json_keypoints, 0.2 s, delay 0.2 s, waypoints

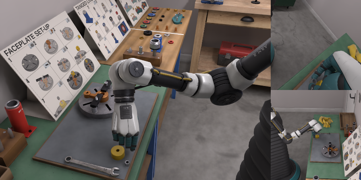R 432 -250 48, 0 0 -100, 10 99 0, 0, tips 15 36 124, 16 59 125, 6 44 69, -10 40 61, -21 40 55. Base. Camera 520 268 633, -15 -80 -58, -98 19 0
{"arm": {"points": [432.6, -249.9, 168.1, 431.2, -259.9, 48.1, 433.3, -239.8, 48.1], "thumb": [14.9, 36.3, 123.9], "index": [16.2, 59.1, 125.4], "middle": [6.4, 44.0, 68.6], "ring": [-9.6, 40.3, 60.9], "little": [-21.2, 39.6, 55.1]}, "base": [0.0, 0.0, 0.000]}

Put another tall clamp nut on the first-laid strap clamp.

{"arm": {"points": [449.3, -288.6, 193.6, 447.2, -298.3, 73.6, 450.7, -278.6, 73.6], "thumb": [16.1, 49.1, 119.5], "index": [17.7, 47.1, 120.5], "middle": [6.3, 44.0, 66.6], "ring": [-9.7, 40.4, 58.6], "little": [-20.6, 40.6, 53.8]}, "base": [-0.5, 0.3, 0.000]}
